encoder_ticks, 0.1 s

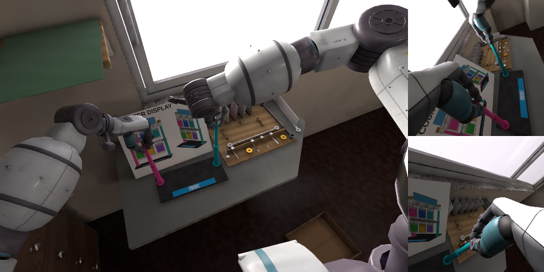R joints 136 4 -104 101 79 -101 132, 654 158 288, 0 -1 -100, 77 -64 1, 0, tips 23 47 152, 30 63 152, 5 72 156. L joints 105 86 -71 111 108 -62 -28, 613 428 288, 0 -1 -100, -65 76 -1, 5, tips 25 -43 153, 30 -69 154, 5 -68 155. Torso joints 429. Base. Camera 132 279 865, 63 -9 -77, -21 -98 -5
3597,2098,870,3193,2946,898,3553,0,23,47,152,30,63,152,5,72,156,3239,3028,1239,3317,3275,1343,1733,5,25,-43,153,30,-69,154,5,-68,155,429,0,0,2048

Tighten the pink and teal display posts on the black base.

3597,2102,872,3196,2950,897,3550,0,23,61,147,30,64,152,6,59,150,3237,3037,1240,3336,3233,1364,1813,6,24,-42,153,30,-69,154,5,-70,155,429,0,0,2048
